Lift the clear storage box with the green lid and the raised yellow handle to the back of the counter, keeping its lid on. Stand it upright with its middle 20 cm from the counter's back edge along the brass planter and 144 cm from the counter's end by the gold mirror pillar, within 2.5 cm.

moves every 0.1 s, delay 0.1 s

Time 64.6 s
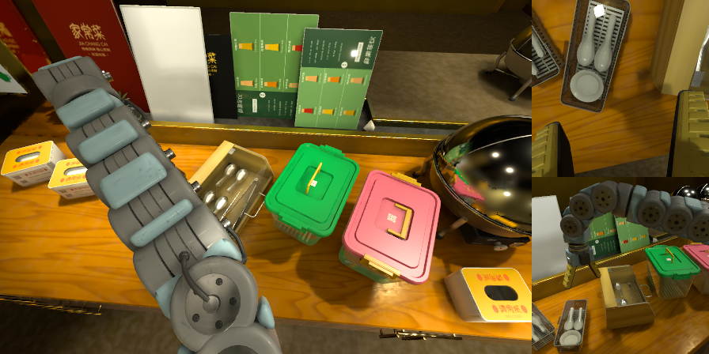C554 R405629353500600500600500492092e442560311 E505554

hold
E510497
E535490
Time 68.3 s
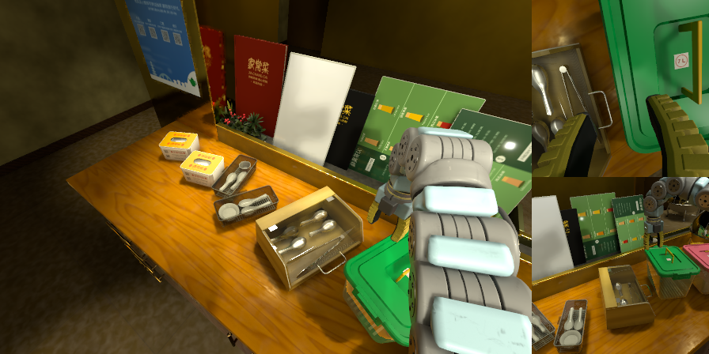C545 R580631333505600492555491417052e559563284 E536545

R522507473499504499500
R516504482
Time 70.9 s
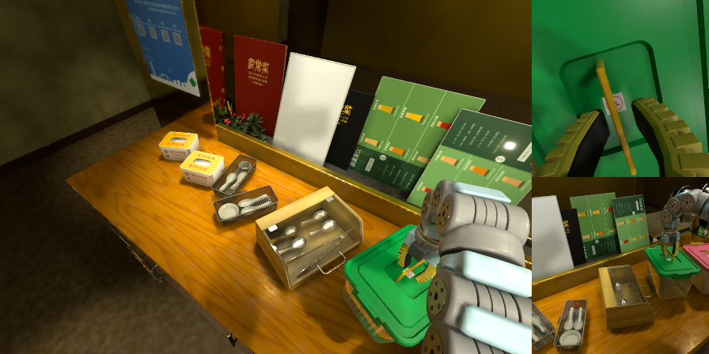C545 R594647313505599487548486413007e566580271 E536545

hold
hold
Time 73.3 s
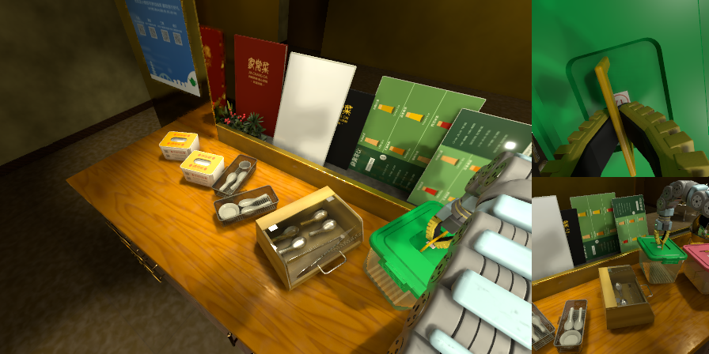C545 R614640331496600504548505413000e578570287 E536545

hold
hold
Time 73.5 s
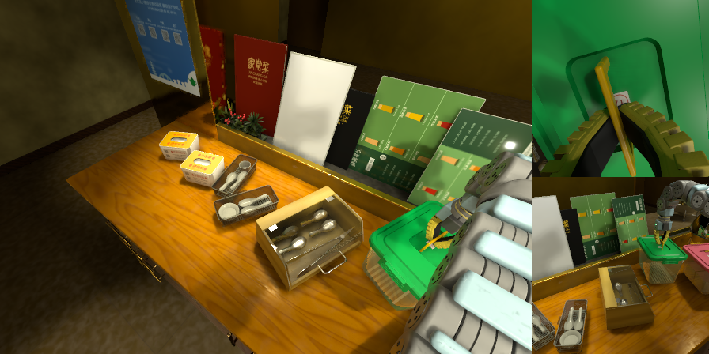C545 R614640331496600504548505413000e578570287 E536545

R500505501
R501512501
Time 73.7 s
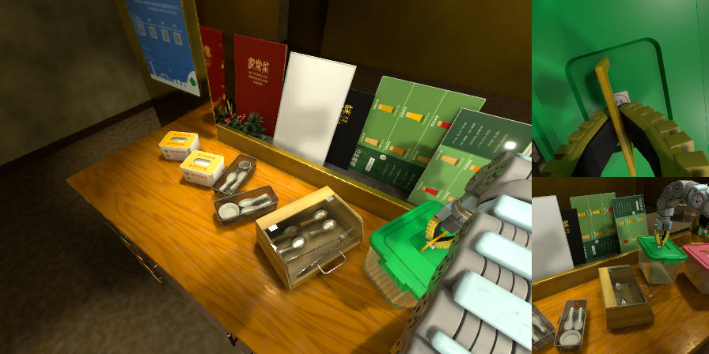C545 R614640331496600504548505413000e578570287 E536545

R500514500
R500511500
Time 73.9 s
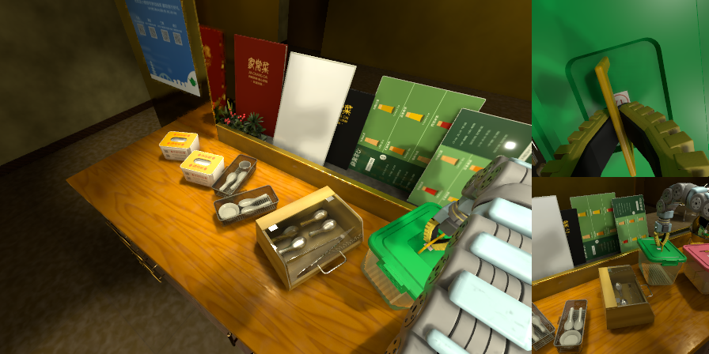C545 R614645331496600504549505413000e578574287 E536545

R500507502
R498504505
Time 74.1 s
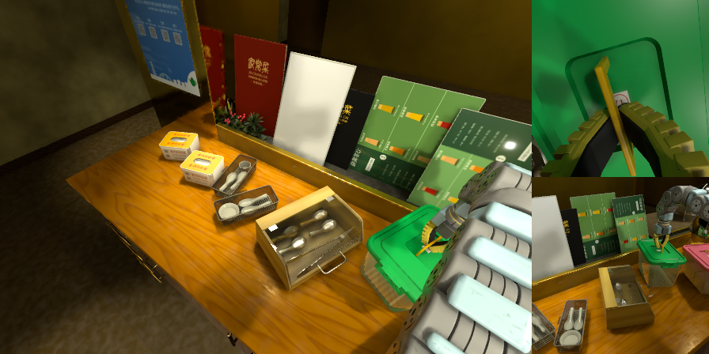C545 R614647331496600504548505413000e578575287 E536545

hold
hold
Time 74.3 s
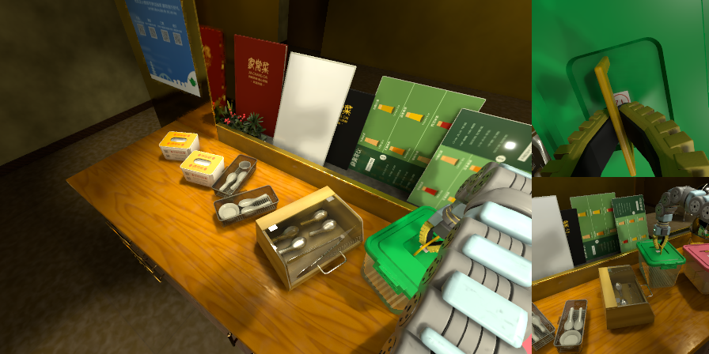C545 R613648332496600504549505413000e578575288 E536545

hold
hold
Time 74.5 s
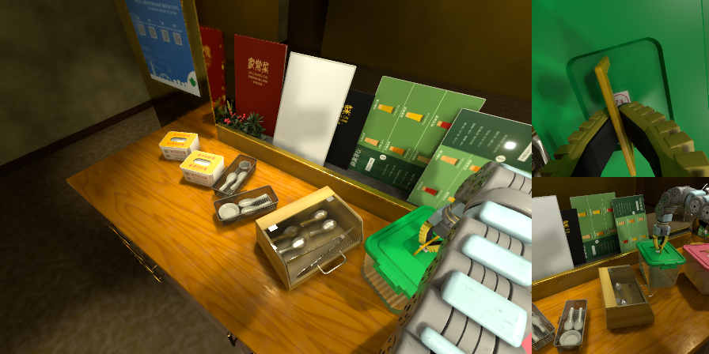C545 R613648332496600504548505413000e578575288 E536545

R501499501
hold
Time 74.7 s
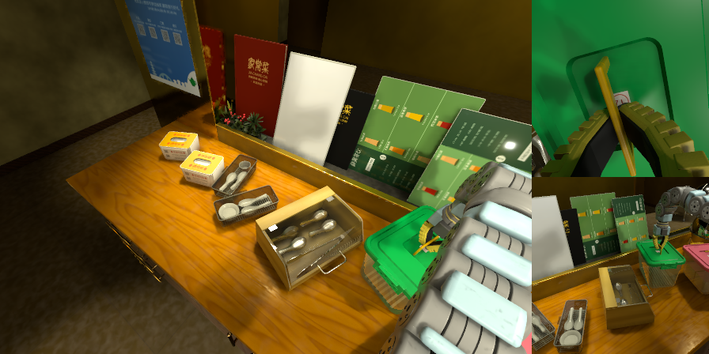C545 R613648332496600504548505413000e578575288 E536545

R501498501
hold
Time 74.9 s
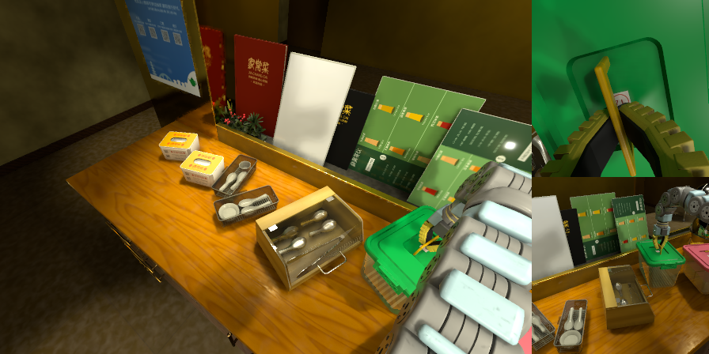C545 R613648332496600504548505413000e577575289 E536545

hold
hold
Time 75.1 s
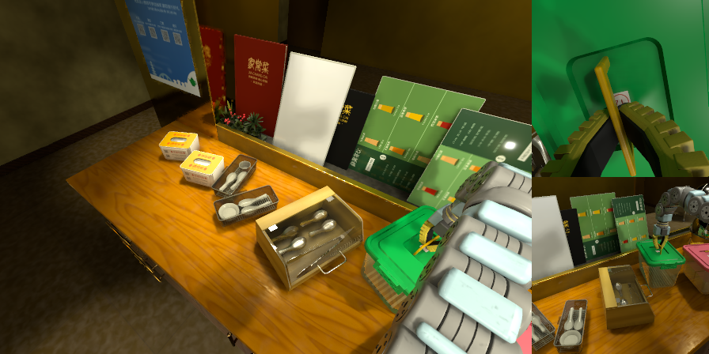C545 R613648332496600504548505413000e577575289 E536545

R500500501500500500522
hold
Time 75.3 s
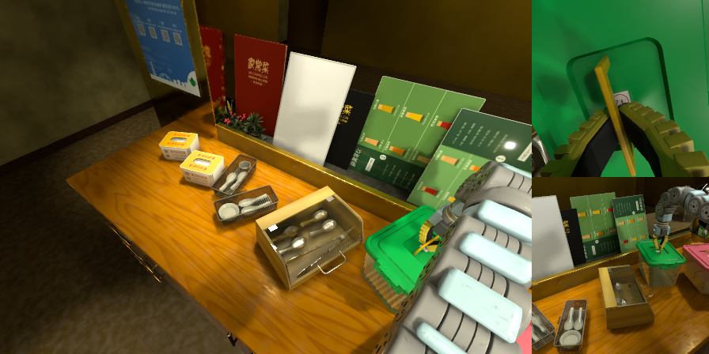C545 R613648332496600504548505413011e577576289 E536545

R500500500
hold
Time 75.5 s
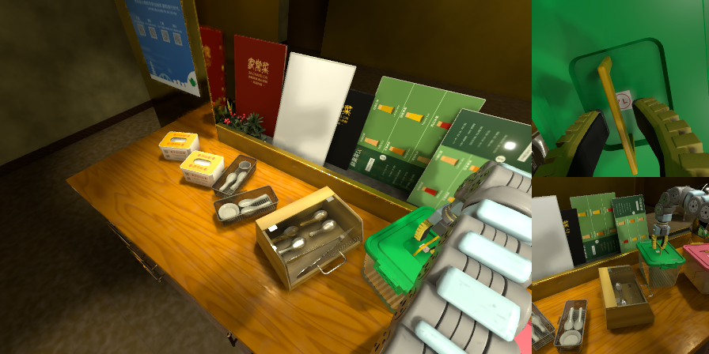C545 R613648333496600504548505413029e577576289 E536545

R500495499500500500540
R498487498500500500540
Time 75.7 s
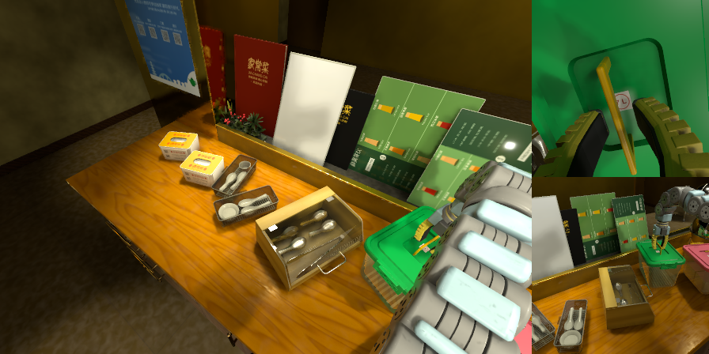C545 R613647332496600504548505413041e577575289 E536545

R497477496500500500540
R494469493500500500532
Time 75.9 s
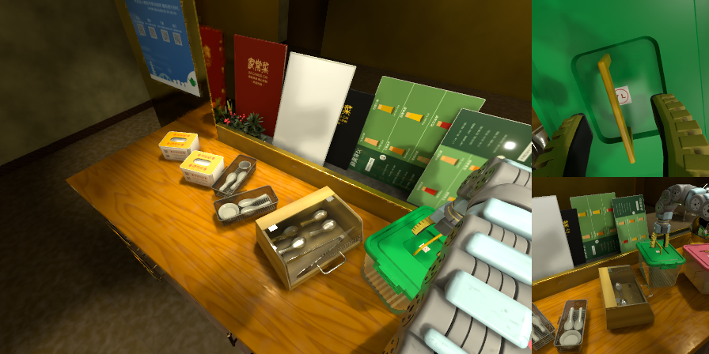C545 R613643332496600504548505413069e578573288 E536545

R491466491
R490468489
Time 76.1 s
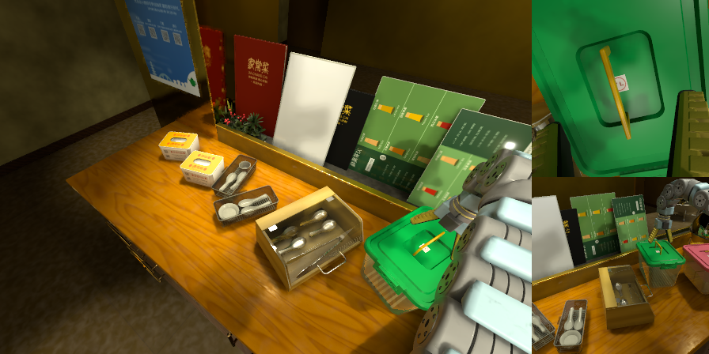C545 R612636330497600504548505413092e578569284 E536545

R490474490e500487485
R492479492e499480489
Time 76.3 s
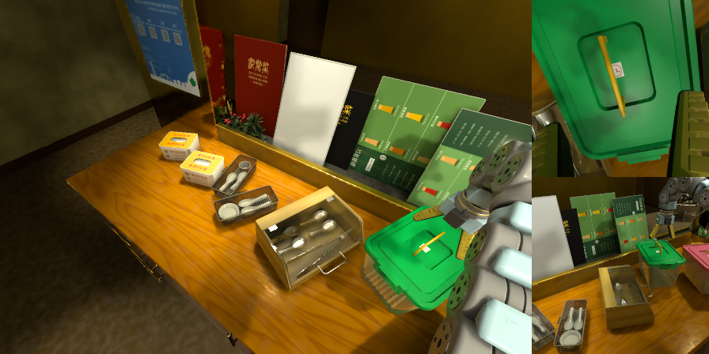C545 R609629328497600504548505413092e578567280 E536545

R495487495e499480494
R497494497e500490498
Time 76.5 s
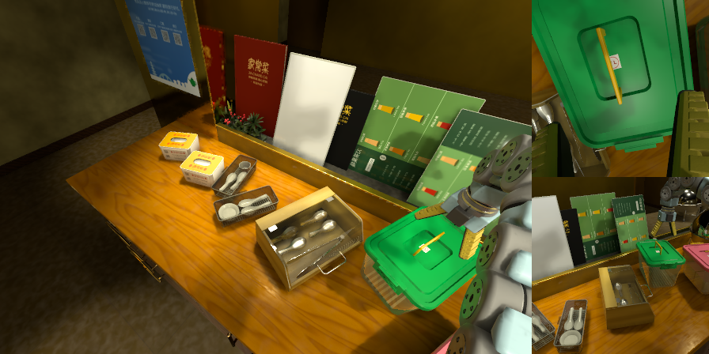C545 R608625327497600504548505413092e577562277 E536545

hold
hold
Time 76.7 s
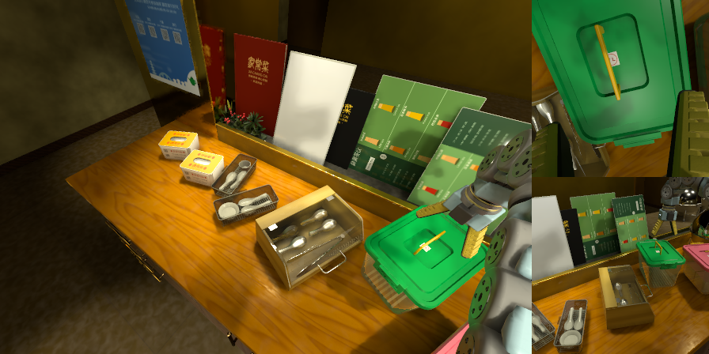C545 R607624326496600504548505413092e577559277 E536545

R500501499
hold
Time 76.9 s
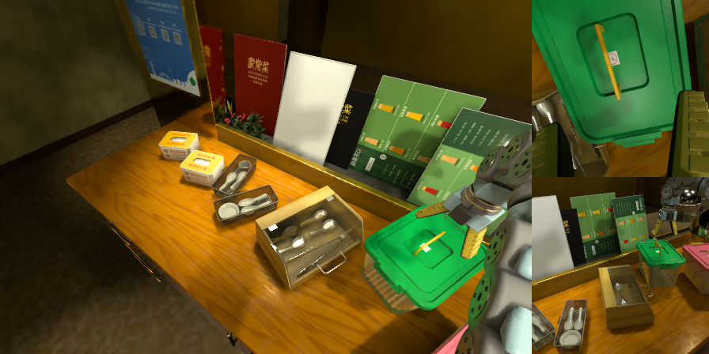C545 R607624326496600504548505413092e577560277 E536545

hold
hold
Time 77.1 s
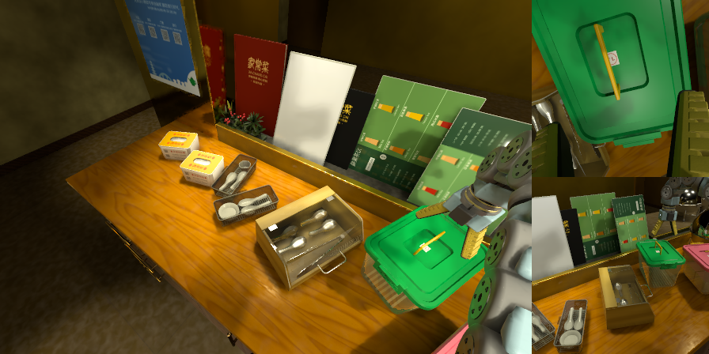C545 R607624326496600504548505413092e577560277 E536545

hold
hold
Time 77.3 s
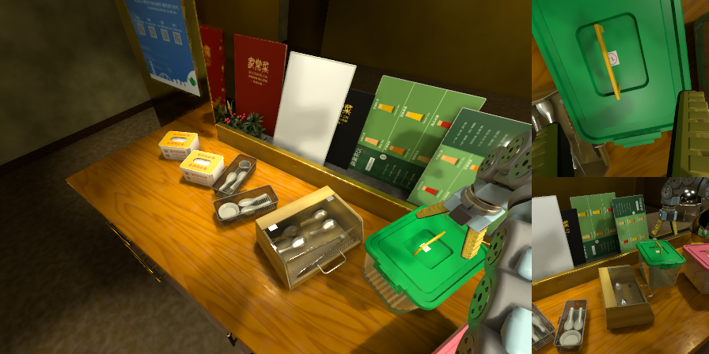C545 R607624326496600504548505413092e577560277 E536545

hold
hold
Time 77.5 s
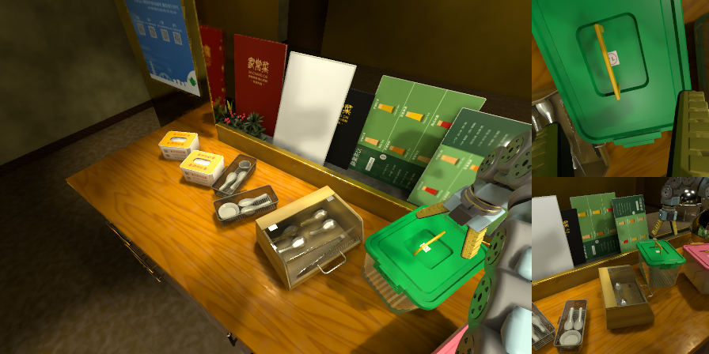C545 R607624326496600504548505413092e578560277 E536545

done
